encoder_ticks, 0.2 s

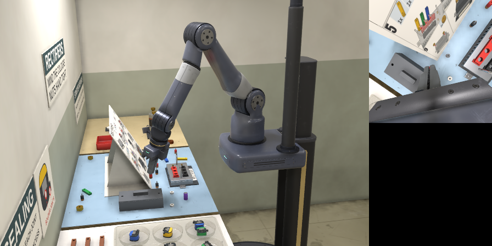R joints -23 45 101 -33 30 93, 483 113 107, 24 -20 -95, -66 -75 -1, 2. Torso joints 581. Base. Camera 562 1568 771, -14 -94 -31, -99 15 -2
1787,2560,3193,1669,2390,3103,2,581,0,0,2048

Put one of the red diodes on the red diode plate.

1804,2532,3284,1606,2359,3233,0,581,0,0,2048
